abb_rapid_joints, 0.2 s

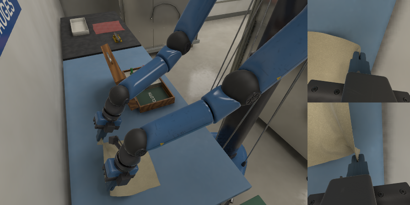R joints -15 34 45 -13 -52 -63, 714 -92 81, 50 -6 -87, 86 -10 50, 2. L joints -9 38 38 -2 -47 94, 738 117 82, 49 -5 -87, 86 -9 50, 2. Torso joints 803. Base. Camera 716 393 691, -34 -64 -69, -88 48 -1
T_ROB_R: MoveAbsJ [-14.7,34.2,45.5,-13.4,-52.2,-63.2], vmax, fine, tool0;
T_ROB_R: g_MoveTo 1.9;
T_ROB_L: MoveAbsJ [-9.0,38.3,38.4,-1.8,-46.8,93.7], vmax, fine, tool0;
T_ROB_L: g_MoveTo 1.8;
Set_torso [803.4];
Set_base [0.0,0.0,0.0];

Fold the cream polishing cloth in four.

T_ROB_R: MoveAbsJ [-14.8,34.0,45.9,-13.5,-52.4,-63.1], vmax, fine, tool0;
T_ROB_R: g_MoveTo 1.1;
T_ROB_L: MoveAbsJ [-8.9,37.9,39.2,-1.8,-47.1,93.6], vmax, fine, tool0;
T_ROB_L: g_MoveTo 0.8;
Set_base [0.0,-0.1,0.0];
